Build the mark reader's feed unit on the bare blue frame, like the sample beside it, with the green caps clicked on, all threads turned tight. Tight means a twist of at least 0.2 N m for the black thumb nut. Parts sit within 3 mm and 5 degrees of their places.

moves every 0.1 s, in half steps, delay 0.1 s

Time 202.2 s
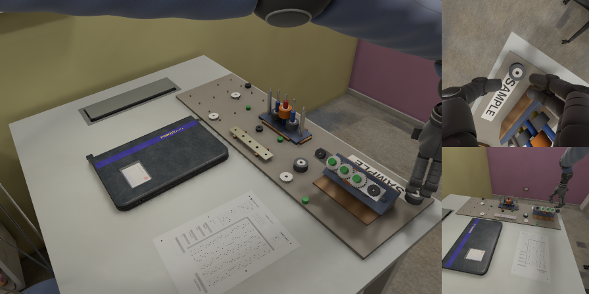C540 R608661394498600499455498411046t500465659i515533660m485533660e512527362

R496520500499500497500
hold
hold
R495496497501500498500
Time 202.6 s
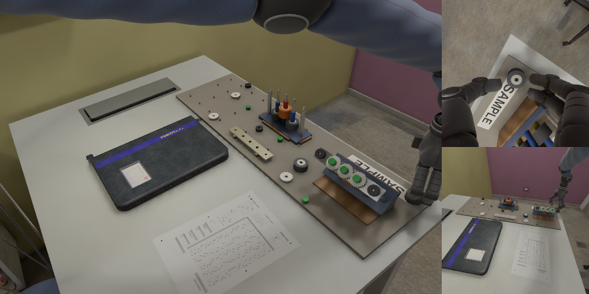C540 R608664394499600498455498411046t500465659i515533660m485533660e512528363

hold
hold
R495506497
R495516497
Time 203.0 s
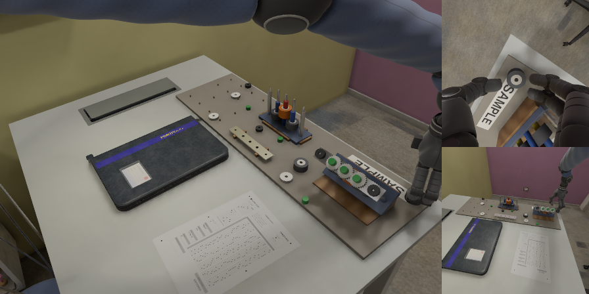C540 R608665394499600499455498411046t500465659i515533660m485533660e512529362

R495522497
R495522497
R495516497
R496510498
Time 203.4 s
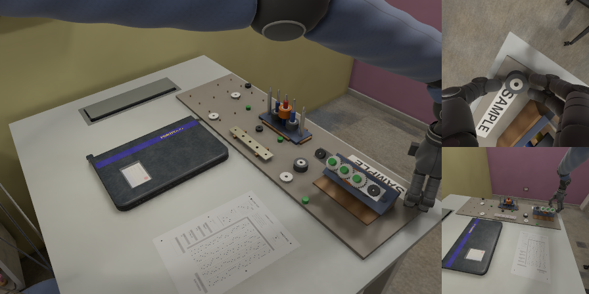C540 R608671394499600498455498411046t500465659i515533660m485533660e511532365

R496502498
hold
hold
Rt500504500i500495500m500495500
hold
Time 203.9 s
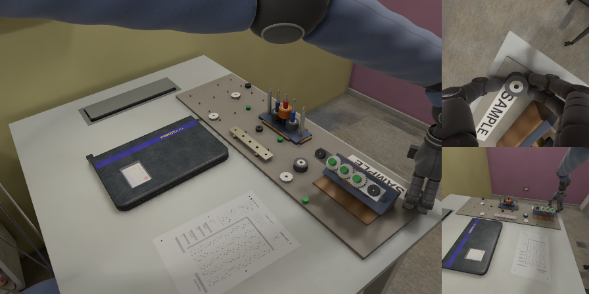C540 R608672394499600499455498411046t500465659i515533660m485533660e511533365

Ri500495500
Rt500505500i500495500m500495500
Ri500495500m500495500
Rt500504500i500495500
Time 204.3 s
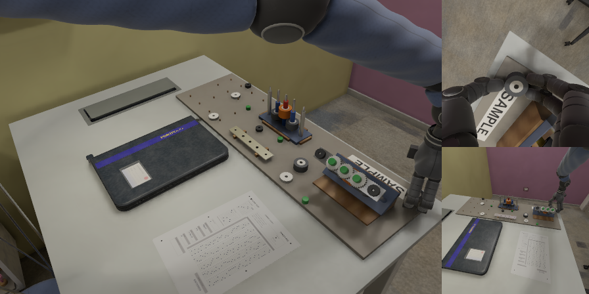C540 R608672394499600499455498411035t500470659i515528660m485528660e511533365

Rt500499500i500499500m500500499
Rt500501498i500499499m500499499
Rt500503498i500498498m500498499
hold
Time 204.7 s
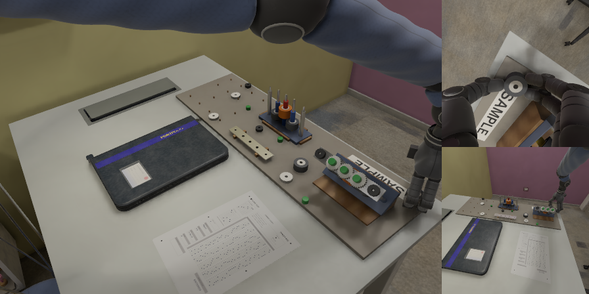C540 R608672394499600499455498411034t500470658i515526660m485527660e511533365

R495472497t500505499i500496499m500496500
R495432497m500497499
R484416510500504500500m500496499
R463434531500508500500
